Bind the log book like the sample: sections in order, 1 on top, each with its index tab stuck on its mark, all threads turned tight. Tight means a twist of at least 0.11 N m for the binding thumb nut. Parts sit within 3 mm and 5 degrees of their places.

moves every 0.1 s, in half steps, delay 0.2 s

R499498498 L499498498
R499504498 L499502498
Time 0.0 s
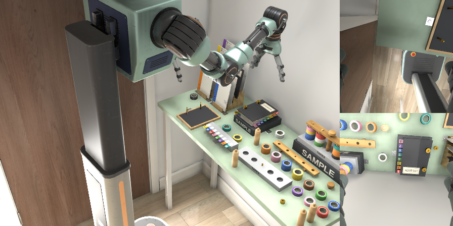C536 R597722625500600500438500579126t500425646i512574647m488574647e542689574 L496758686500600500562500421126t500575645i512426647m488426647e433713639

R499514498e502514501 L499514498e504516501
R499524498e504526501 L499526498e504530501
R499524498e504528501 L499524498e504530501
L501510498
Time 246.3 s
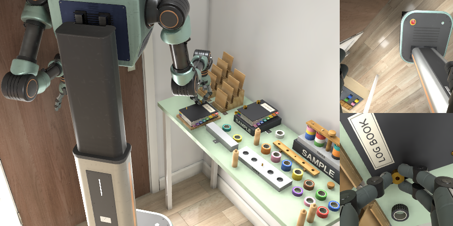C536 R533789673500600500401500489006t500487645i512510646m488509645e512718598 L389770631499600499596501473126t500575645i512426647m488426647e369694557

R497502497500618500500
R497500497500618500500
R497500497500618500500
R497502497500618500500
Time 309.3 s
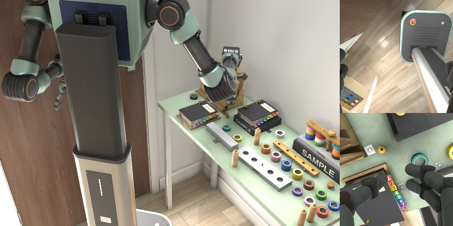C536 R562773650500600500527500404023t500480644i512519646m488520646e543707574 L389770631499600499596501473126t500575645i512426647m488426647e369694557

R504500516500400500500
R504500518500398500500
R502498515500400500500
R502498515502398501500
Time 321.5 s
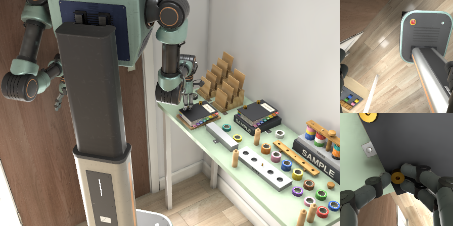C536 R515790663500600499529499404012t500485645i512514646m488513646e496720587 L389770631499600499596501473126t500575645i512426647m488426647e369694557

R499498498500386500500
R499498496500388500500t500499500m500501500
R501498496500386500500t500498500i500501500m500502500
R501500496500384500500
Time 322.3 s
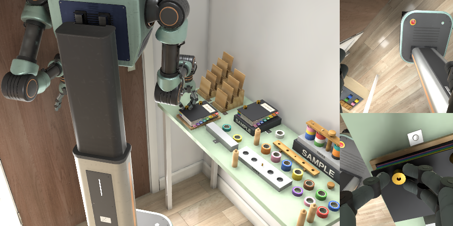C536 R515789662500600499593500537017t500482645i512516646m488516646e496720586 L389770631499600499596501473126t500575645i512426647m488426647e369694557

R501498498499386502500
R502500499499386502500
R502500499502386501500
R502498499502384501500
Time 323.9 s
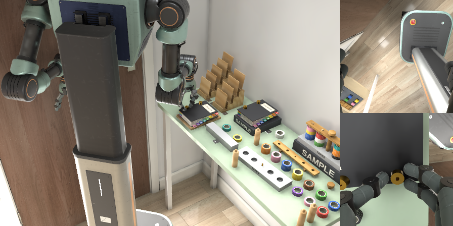C536 R516789663500600500416500446019t500481646i512518647m488518647e497720587 L389770631499600499596501473126t500575645i512426647m488426647e369694557

R500498500500458500500
hold
hold
hold
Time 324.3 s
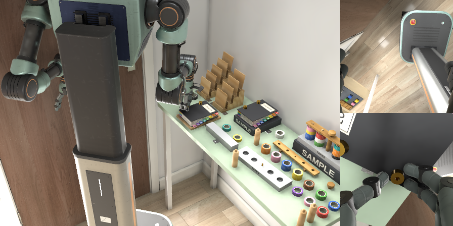C536 R516789663499600499455499411019t500481646i512518647m488518647e497720587 L389770631499600499596501473126t500575645i512426647m488426647e369694557

Rt500506500i500494500m500495500
hold
R500500500500502500500t500506500i500494500m500495500
R501500498500504500500t500502499i500498499
R501500498500512500500t500505498i500496498m500497499
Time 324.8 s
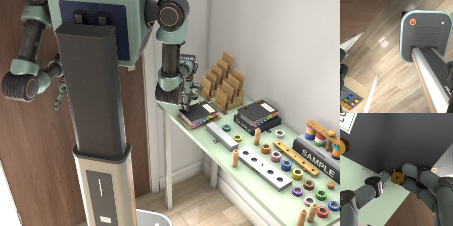C536 R516789663500600499457499410013t500485646i512514647m488515647e496720587 L389770631499600499596501473126t500575645i512426647m488426647e369694557

R501500498500522500500t500509496i500493497m500495498
R501498498500546500500t500512495i500491497m500493497
R501498498500570500500i500492497
R501498496500594500500t500512495i500491497m500493497
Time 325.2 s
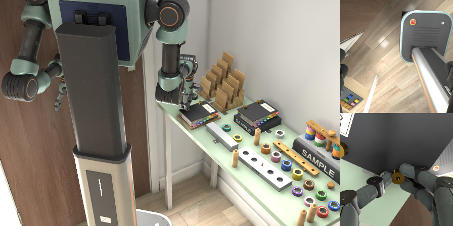C536 R516789663500600499449499414008t500487646i512512646m488511646e497720587 L389770631499600499596501473126t500575645i512426647m488426647e369694557

R501498496500610500500t500509496i500493497m500496498
R499498496501616498500
R499498496501618498500t500510496m500495498
R499498496500618500500
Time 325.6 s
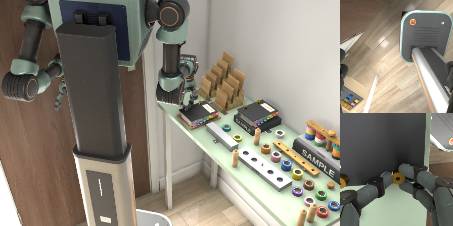C536 R516790663499600500407499462006t500487645i512511646m488510646e497720587 L389770632499600499596501473126t500575645i512426647m488426647e369694557

R497498495500620500500t500511495i500492497m500494498
R497498495500620500500t500512495i500491497m500493498
R497498497500620500500t500513494m500492497
R497498497500618500500
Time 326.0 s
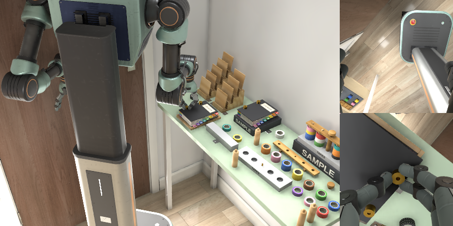C536 R516790662500600500411500546006t500487645i512511646m488511646e497720586 L389770631499600499596501473126t500575645i512426647m488426647e369694557

R495498496500616500500
R494498498500620500500
R496498499500622500500
R496498501500620500500
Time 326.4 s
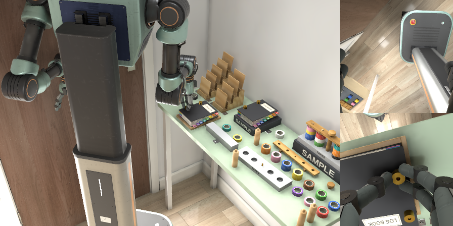C536 R516790662500600500476500597006t500488645i512511647m488510646e497720586 L389770631499600499596501473126t500575645i512426647m488426647e369694557

R496498501500620500500
R496498501500616500500
R498498501500618500500
R498498501500620500500
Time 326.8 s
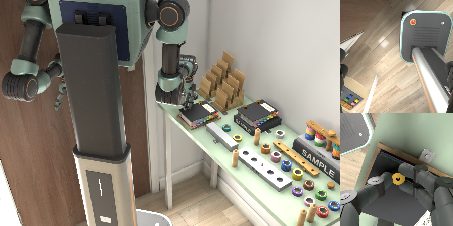C536 R516790662500600500560500580006t500488645i512511647m488510646e496720586 L389770631499600499596501473126t500575645i512426647m488426647e369694557

R498498501500618500500
R499498502498620499500t500508497i500493497m500495498
R499498502498618499500
R499498502501618498500
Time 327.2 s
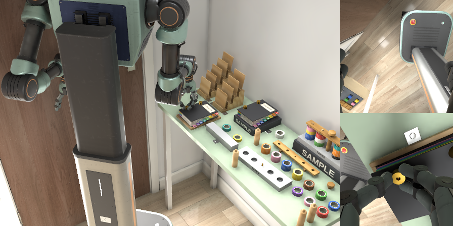C536 R515790662500600500600500507006t500488645i512511647m488511646e496720586 L389770631499600499596501473126t500575645i512426647m488426647e369694557

R501498502501620498500
R502498501500620500500
R502498501500614500500
R502498501500596500500
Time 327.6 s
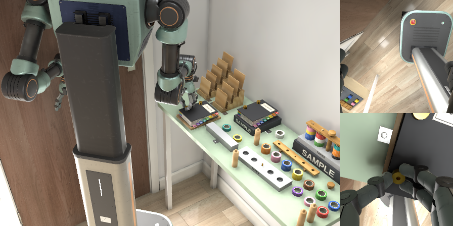C536 R515790663500600500569500428006t500488645i512512646m488511646e496720587 L389770631499600499596501473126t500575645i512426647m488426647e369694557

R501498498500576500500
R501498498500542500500
R501498498500516500500
hold
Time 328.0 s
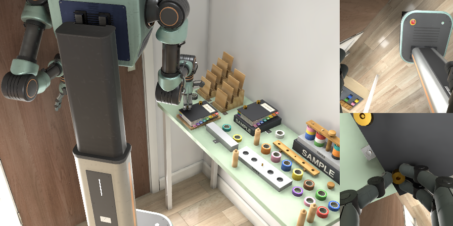C536 R516790663499600500506500400007t500487645i512512646m488511646e496720587 L389770631499600499596501473126t500575645i512426647m488426647e369694557

hold
R501498498500496500500t500504498i500496499m500497499
R501498498500492500500t500499500i500499500m500499500
R499498498500480500500t500498500i500502500m500502500
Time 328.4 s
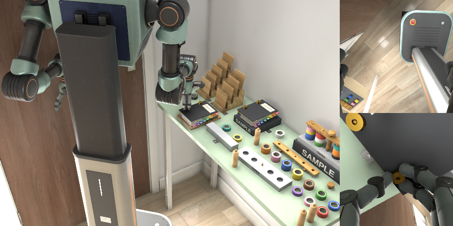C536 R516790663499600500499500400007t500487645i512512646m488511646e497720587 L389770632499600499596501473126t500575645i512426647m488426647e369694557

R498498499500462500500t500497500i500503500m500503500
R498498499500430500500t500497500i500504500m500505500
R498498499500402500500t500497500i500504500
R499498498500390500500
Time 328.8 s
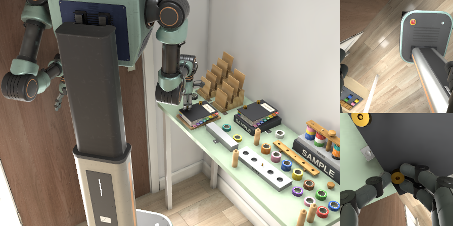C536 R516789663499600500514500401011t500485646i512514647m488512646e496720587 L389770631499600499596501473126t500575645i512426647m488426647e369694557

R499498498500386500500m500502500
R499500498500386500500
R499500498500384500500
R499500498499384502500
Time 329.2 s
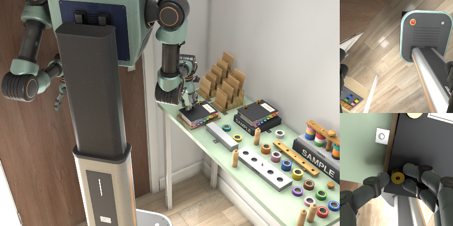C536 R515789663500600499579500438017t500482646i512517647m488516646e496720587 L389770631499600499596501473126t500575645i512426647m488426647e369694557

R499498498499386502500
R501498496502384501500
R501498496502384501500
R501500496500388500500
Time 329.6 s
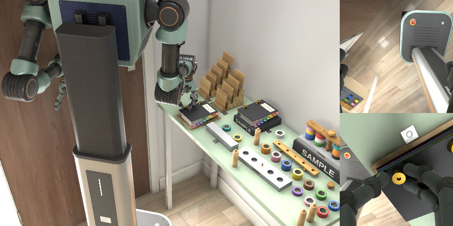C536 R515789662500600499599500516018t500482646i512517647m488517646e496720587 L389770631499600499596501473126t500575645i512426647m488426647e369694557

R502500499500386500500
R502500499499386502500m500501501
R502498499499386502500
R502498499500384500500m500501500
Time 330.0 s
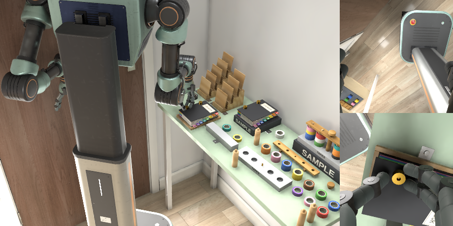C536 R515789662500600500554500584018t500482646i512517647m488517646e496720586 L389770631499600499596501473126t500575645i512426647m488426647e369694557

R502498499500386500500
R502500501500384500500
R502500501500386500500
R502498501500384500500
